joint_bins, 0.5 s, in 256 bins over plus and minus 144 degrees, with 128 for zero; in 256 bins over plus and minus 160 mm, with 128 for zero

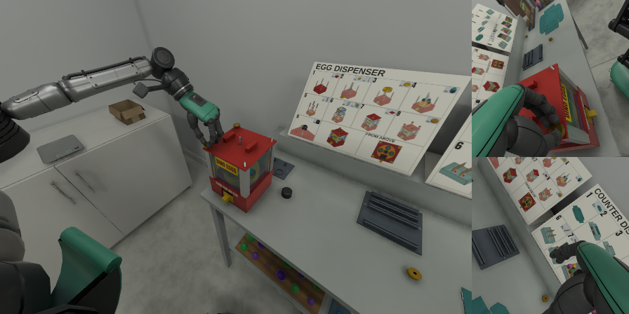R joints 160 95 -132 104 94 -75 -4, 459 -440 1086, -1 1 -100, 96 26 -1, 96, tips 15 -12 123, 24 106 124, 6 106 126, -10 41 66, -22 39 60. L joints 117 72 -105 94 128 -79 -68, 465 301 1030, 1 3 -100, -6 100 3, 9, tips 16 -37 123, 23 -59 124, 6 -63 125, -10 -42 56, -22 -42 52. Torso joints 253. Base. Head 25 34. Camera 131 37 1315, 68 35 -65, 42 -91 -5

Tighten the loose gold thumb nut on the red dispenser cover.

128 128 128 128 128 128 128 254 128 128 128 128 128 128 128 128 128 128 128 128 128 128 128 125 111 128 112 127 101 85 20 128 135 130 128 124 129 128 125 129 128 128 130 128 129 130 127 128 128 128 128 128
